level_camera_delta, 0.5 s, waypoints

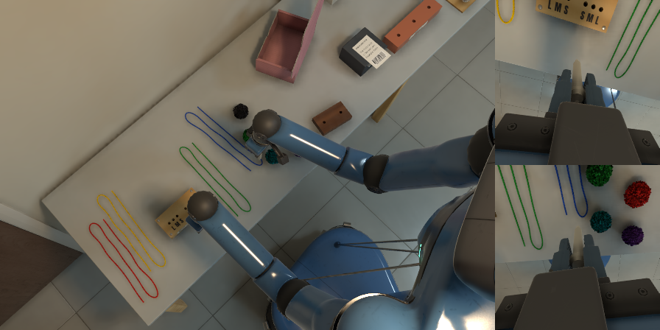R 34 1387 491, -6 100 6, 65 0 76, 19. L -126 1382 273, -7 100 5, 65 0 76, 19. Base. Camera 2366, 0 95 30, 100 0 0

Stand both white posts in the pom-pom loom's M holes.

R500500500500500500481 L500500500500500500481 B541633471
